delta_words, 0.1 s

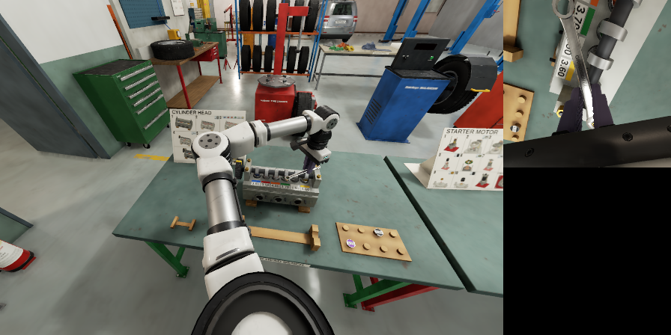R 228 477 488, 0 100 1, -44 -1 90, 14. Base. Camera 1472, 0 69 72, 100 0 0

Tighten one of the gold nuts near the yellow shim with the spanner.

R down 3 away 1 tipnear 1 close 13 B500500500
